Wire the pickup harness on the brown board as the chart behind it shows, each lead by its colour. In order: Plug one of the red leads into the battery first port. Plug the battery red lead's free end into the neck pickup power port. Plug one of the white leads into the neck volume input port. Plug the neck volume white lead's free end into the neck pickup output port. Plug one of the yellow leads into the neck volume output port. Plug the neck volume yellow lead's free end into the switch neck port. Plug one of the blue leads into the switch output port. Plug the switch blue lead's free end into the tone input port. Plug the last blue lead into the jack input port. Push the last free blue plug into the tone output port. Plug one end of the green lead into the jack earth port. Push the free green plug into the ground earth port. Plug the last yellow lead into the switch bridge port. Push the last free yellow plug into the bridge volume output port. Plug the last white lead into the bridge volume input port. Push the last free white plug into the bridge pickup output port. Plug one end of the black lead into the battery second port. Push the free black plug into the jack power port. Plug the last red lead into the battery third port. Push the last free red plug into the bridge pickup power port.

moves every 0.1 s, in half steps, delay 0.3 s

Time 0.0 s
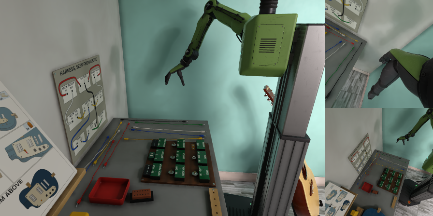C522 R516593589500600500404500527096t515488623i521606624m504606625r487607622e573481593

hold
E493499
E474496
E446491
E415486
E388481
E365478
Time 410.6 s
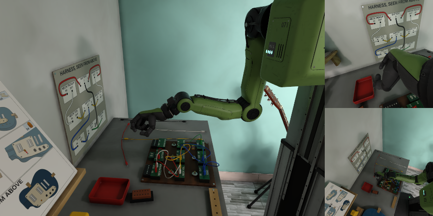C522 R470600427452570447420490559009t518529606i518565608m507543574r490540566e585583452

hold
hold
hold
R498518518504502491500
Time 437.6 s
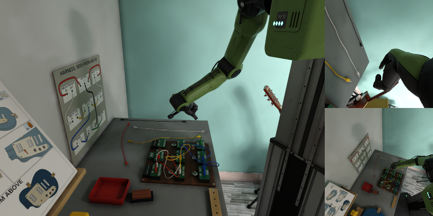C522 R543617510565574519492481598010t517529606i518565608m506544574r490540567e575545489

R498500499500500500500
hold
R502502501
R500510500e500510500
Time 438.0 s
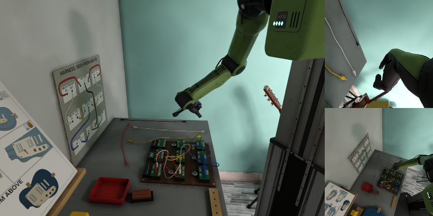C522 R546614510564574522491479597010t517529606i518565608m506544574r490540567e579543491

R499524497e500526500
R498540499e498540499
R500550500e499546497
R501554498e498548495
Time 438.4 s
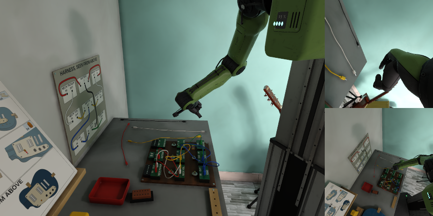C522 R547615510563574522491479597010t517529606i518565608m506544574r490540567e579544491

R499552497e500546496
R499542497e500544500
R501528498e500536504
R500512500
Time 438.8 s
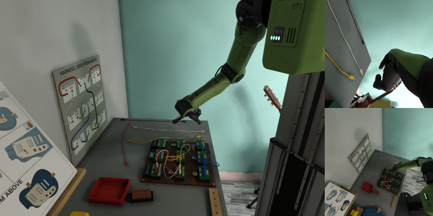C522 R547627510564574521491480598010t517529606i518565608m506544574r490540567e578557491

hold
hold
hold
hold
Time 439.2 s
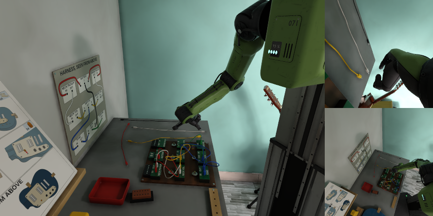C522 R546632510563574522491479597010t517529606i518565608m506544574r490540567e579561491

R500496500
R500486500e500486500
R500480500e501478498
R500484500e501482498
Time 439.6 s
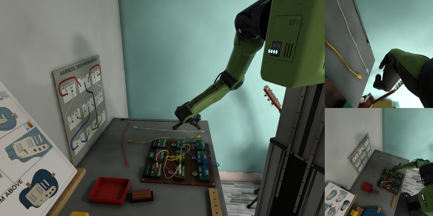C522 R546632510564574522491479597010t517529606i518565608m506544574r490540567e579561491

hold
hold
hold
hold
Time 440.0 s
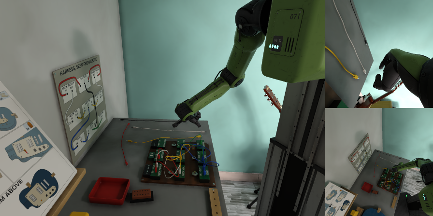C522 R546628510563574522491479597010t517529606i518565608m506544574r490540567e579558491

R498520508501508494500
R497540516499514488500
R498550514497518483500
R502552510494522480500
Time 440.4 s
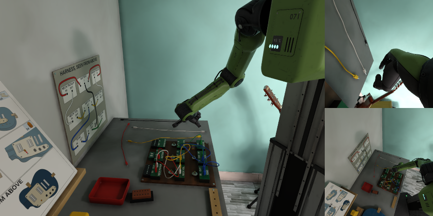C522 R546629510564574521491479597010t517529606i518565608m506544574r490540567e579558491

R507550499492522479500
R511544490491520482500
R513538486491514487500
R510534487492510494500
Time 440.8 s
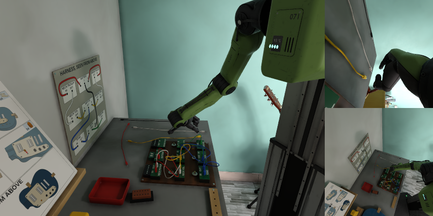C522 R547641512578563506506484599010t517529606i518565608m506544574r490540567e565566480

R505528494497506501500
R501522498499502506500
R500516500499500506500
R500512500499498506500
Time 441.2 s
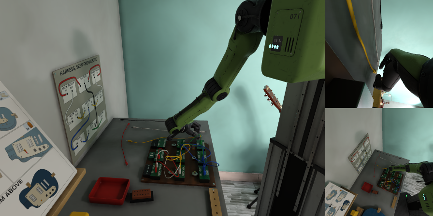C522 R549648509582558496513489598010t517529606i518565608m506544574r490540567e557568474

Rt502500501
hold
Rt504499502
Rt505499502i500499499
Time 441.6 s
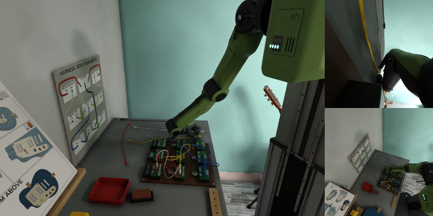C522 R549651509579561496513490599009t514530605i517565608m506544574r490540567e556568473

R504504502500500500500t506499502
R504502500
R506502501501500498500t507499503i500499500
Rt508498502
R508504502
Rt509498503
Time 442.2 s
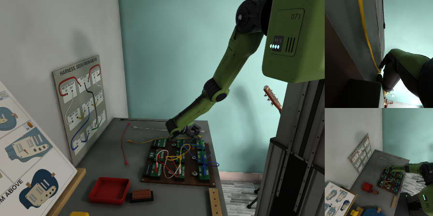C522 R549651509579561496514490599008t514531605i518565607m506544574r490540567e556569473

Rt510498503
Rt511497503
hold
R506504501t512497503
hold
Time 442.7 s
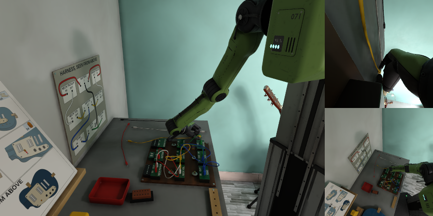C522 R549651509579561495514490599008t515531605i518564608m506544574r490540567e555568472

R506502501t508502503i501496500
Rt504503502i500495500
Rt503503501
Ri501495500
Rt503503500i501494500
hold
Rt503498500i501495500
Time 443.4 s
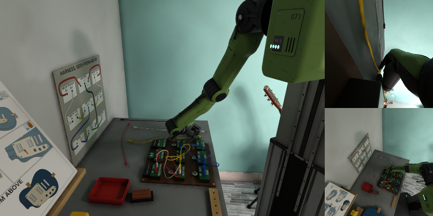C522 R549651509579561495514490599006t514532606i518563608m506544574r490540567e556569472

Ri500495500
Ri501495500
Ri501495500
Ri501495500
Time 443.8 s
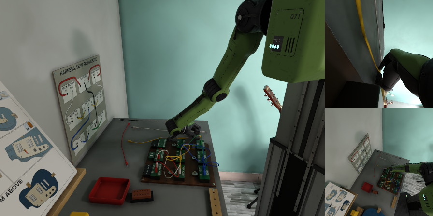C522 R549650509579561496514489598003t516534606i518559608m506544574r490540567e556569473

Ri500495500
Ri500495500
Rt501500500i500499499
Rt502503500i501496498m500500499r500500498
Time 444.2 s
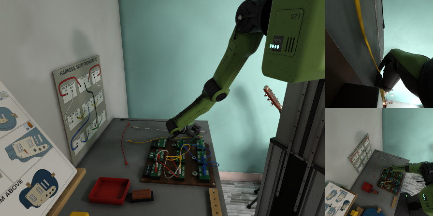C522 R549650509579561496514489598003t516532605i519557608m506544574r490540567e556568473

Rt502505499i501494497m500500497r500500497
Rr500500497
Rm500500497r500500497
R504504497t501503499i501493497m500500497r500500497
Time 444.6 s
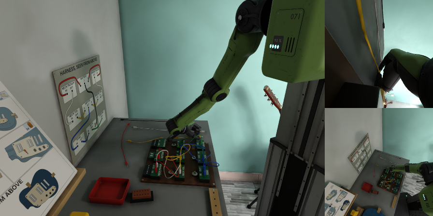C522 R550650509579561496514489598002t516533605i518557608m506544574r490540566e556568473

R504498497499500497500
R504492497500500496500m500500497r500500497
R503484499499500493500
R500476500500500491500t500502500i501495498m500500497r500501497
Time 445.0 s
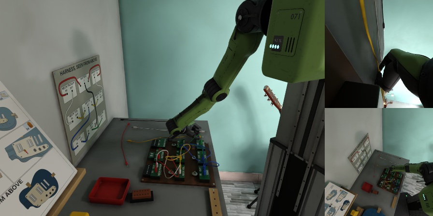C522 R550650509579561496514489598000t517535605i519556608m506544570r490540562e556568473

R500468500501500489500t501500500i501496498m500500497
R500464500501500487500m500500499r500501500
R502462501500500487500t500501499m500500501
R502466501501500489500i500497498r500500502
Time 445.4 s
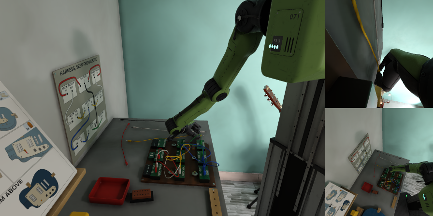C522 R550647509582557496513489598000t517535606i519555608m506544567r490541559e557568474

R500480500501500494500
R500492500
hold
hold
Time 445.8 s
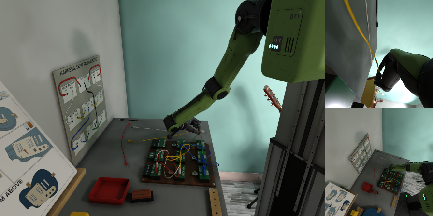C522 R550639509587550496512487598000t518535606i519555608m506544566r490542559e558567476

R489496506501492507500i501496497m500500502r500500501
R475488511503484517500t500505498i502493496m500500501r500501500
R468482507502480523500t500508496i502490494m500501499r500501498
R467478500502478525500m500500497
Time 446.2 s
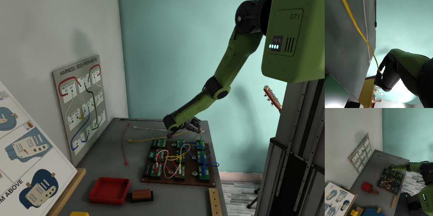C522 R550638509587549496512487598000t518535606i519555608m506544566r490541560e558567477

R469474490499476526500t500509496i501489494m500500497r500501497
R475474477493474523500t501510495i502488493m500500497
R484476473491472520500m500501498
R491478472489472515500t501513493i499487491r500500499
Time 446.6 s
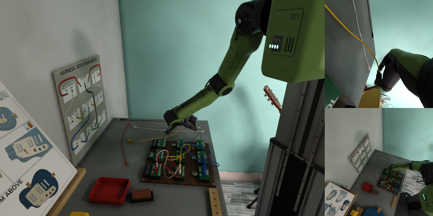C522 R543635511578562509500486599000t517535606i519555608m506544566r490542558e565564483

R497482474485470508500t502515492i501485490
R499486478484470506500t503517490i502484488
R500488482485468504500t503513493i502487491m500500499r500500499
R500488485485468504500t502509495i502489493
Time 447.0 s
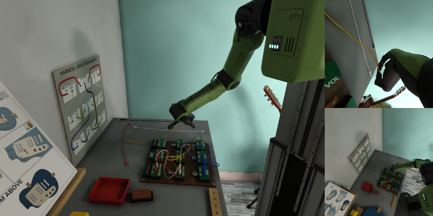C522 R538629505563575520478492597000t516535606i521554609m506545563r490543556e577558491

R499488484486468502500
R497488483486468502500
R495490482486468502500
R493490481486468502500
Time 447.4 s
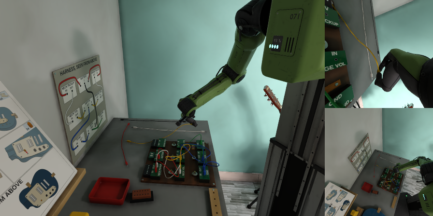C522 R538627502556579526457501590000t517535606i519554609m506545562r490543555e582553495

R493488481485468504500
R491488481487468505500
R488488479487468505500
R487488476485468504500
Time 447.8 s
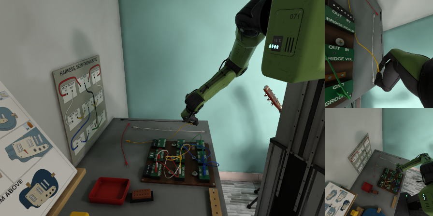C522 R536624498546584530433510574000t517535606i520553609m506545562r490543555e585544503

R487486476485468504500
R485484475485468504500
R481482474485468504500
R479482470485468504500
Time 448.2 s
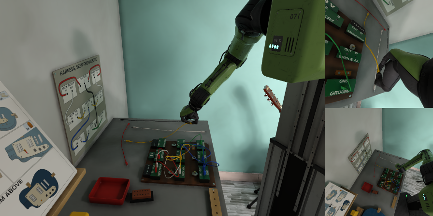C522 R534622495537588531419514557000t517535606i520554609m506545562r490543555e585537507

R475484464483470503500
R472488460480472504500
R469492457478474505500
R470496455473478505500
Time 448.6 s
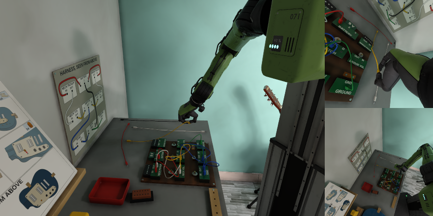C522 R529618489526592529407516533000t517535606i520554609m506545562r490543555e578526514

R469504457469484505500t501511494i501489492
R469510461467490504500t502513493i502487491m500500501
R472512465466494506500t501511495i501489493
R476514471464498505500t502513493i502487491
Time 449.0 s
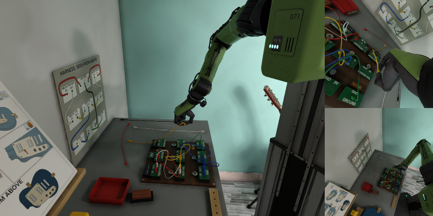C522 R522616479518597517402516511000t517535606i520554609m506545562r490543555e569518516

R482516476464502505500t503515492i503485489
R487516481465504504500t503514492m500500499
R492514483465506504500t502509495i502489493
R498514486463506503500
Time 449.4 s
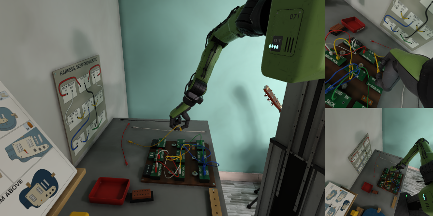C522 R516619470513599489401514502000t516535606i519554609m506545563r490543555e567517516

R501512487463506503500
R504510491465508504500i500490493
R506508492465508504500
R509510495466508506500
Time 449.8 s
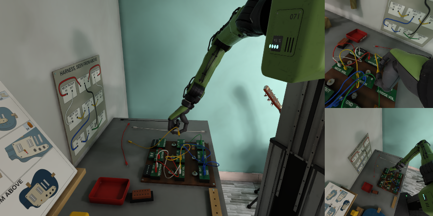C522 R514622466510594466401512502000t517535606i521553609m506545562r490543555e571521516

R510524498477512511500
R510542498489514515500
R508550497498514514500
R505550498503512512500t503510495i502488492m500500501
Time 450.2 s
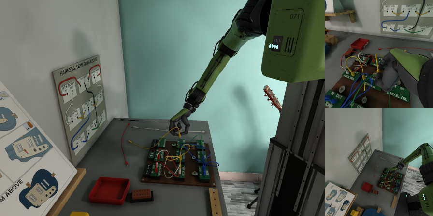C522 R515623463505582442401509505000t517535606i520554609m506545562r490543555e579528513

R502540496505508509500t502510495i501489492
R500526496504506506500i502488492
R501514498i502489493
Ri500490493
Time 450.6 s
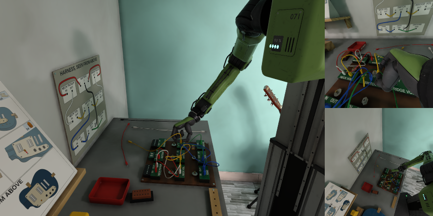C522 R517633463490579439401499515000t517535606i519554609m506545562r490543555e591542503

Ri502489493
hold
hold
R500500500500500500500
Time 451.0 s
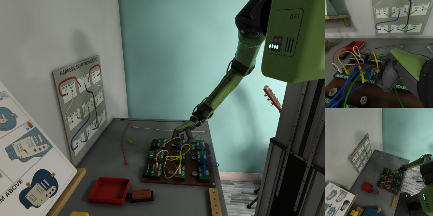C522 R517637462487579440402496517000t517535606i519554609m506545563r490543555e593546499

R499502502502504496500
R499508502502510490500
R500510500503512488500
R501510498503508495500
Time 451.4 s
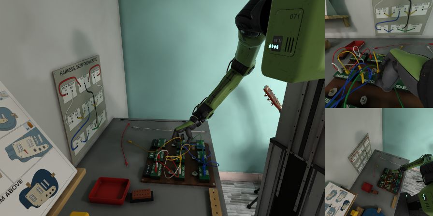C522 R517637462487579440402496517000t517535606i519554609m506545563r490543555e593546499

R500510500501504498500
R500508500500504500500
R502510501t502512494i503487492
R502510501500502500500i503488492
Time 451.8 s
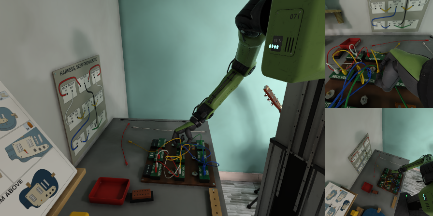C522 R517639463487581443403502524000t517535606i519554609m506545563r490543555e593547499

R502508501t502513494i503486491
R503504499500502500500t502515492i503485489
Rt503517491i504483488
Rt503519489i504481486
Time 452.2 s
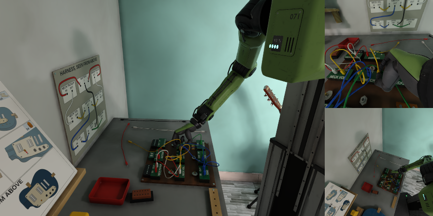C522 R516641463486581443404502526000t517535606i519554609m506545563r490543555e594549497

Rt503521487i504479484
R503504499t503522486i505479483
R503506499
R503508499501502498500
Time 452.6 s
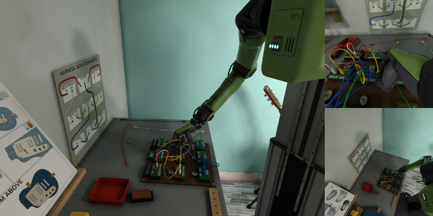C522 R516641463486581443404502527000t517535606i519554609m506545563r490543555e594549497

R503508499
R502508501500502500500
hold
hold
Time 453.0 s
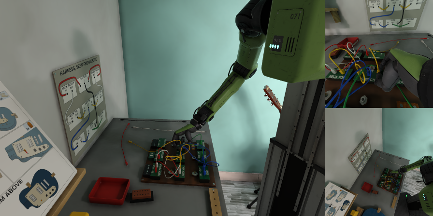C522 R516642463485581443404502528000t517535606i519554609m506545563r490543555e594549496

R504502500501500498500
R507500499501498498500
R507502499
R506504501500500500500
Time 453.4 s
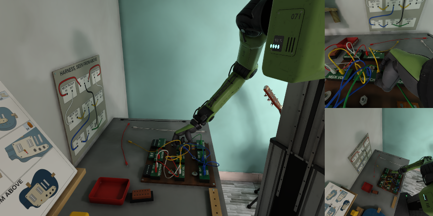C522 R516642463485581443404502528000t517535606i519554609m506545563r490543555e594550496

R505504503
R503506504500502500500
R499506502
R498506499501502498500
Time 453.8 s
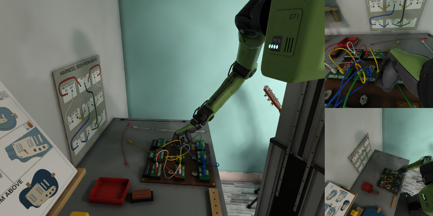C522 R517642463486581443404502527000t517535606i519554609m506545563r490543555e594549496

R501506498
R504506495
R505506498
R506504501
